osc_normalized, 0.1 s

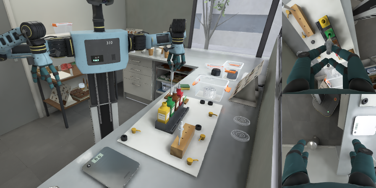R 278 -300 364, 0 0 -100, 83 56 0, 112, tips 19 -66 131, 19 66 131, -19 66 131, -19 -66 131. L 326 356 363, 2 1 -100, -99 -16 -2, 8, tips 19 12 130, 19 -13 131, -19 -7 128, -19 5 128. Base. Camera 1114 -191 667, -82 35 -45, 39 92 0

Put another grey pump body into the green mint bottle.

[0.003, 0.000, -0.001, 0.000, 0.000, 0.000, -1.00, 0.000, 0.000, 0.000, 0.000, 0.000, 0.000, 0.000, 0.000, 0.000, 0.000, 0.000, 0.000, 0.000, -0.002, -0.005, 0.000, 0.000, 0.000, 1.00, 0.000, 0.000, 0.000, 0.000, 0.000, 0.000, 0.000, 0.000, 0.000, 0.000, 0.000, 0.000, 0.000, 0.000, 0.000]
